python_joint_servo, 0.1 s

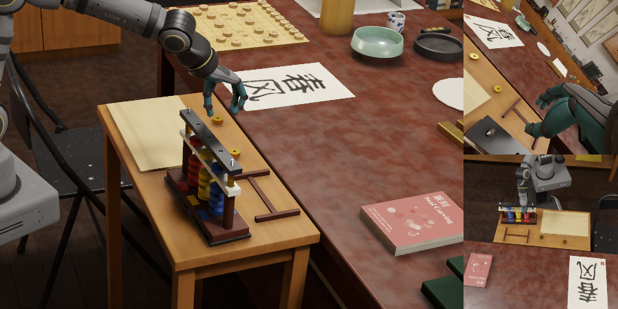R joints -4 12 -42 101 30 37 -36, 480 -235 191, 0 -1 -100, 95 -31 0, 38, tips 13 14 105, 20 64 106, 5 64 105. Torso joints 461. Base. Camera -472 -1236 944, 60 60 -53, 74 -67 6
arm.servo_j([-0.063, 0.215, -0.730, 1.760, 0.526, 0.641, -0.626])
arm.gripper.move(0.038)
arm.move_thumb(0.013, 0.014, 0.105)
arm.move_index(0.020, 0.064, 0.106)
arm.move_middle(0.005, 0.064, 0.105)
torso.move(0.461)
base.move(0.000, 0.000, 0.000)

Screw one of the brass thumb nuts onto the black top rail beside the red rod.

arm.servo_j([-0.101, 0.367, -0.673, 1.704, 0.579, 0.550, -0.524])
arm.move_thumb(0.012, 0.015, 0.105)
arm.move_index(0.020, 0.065, 0.106)
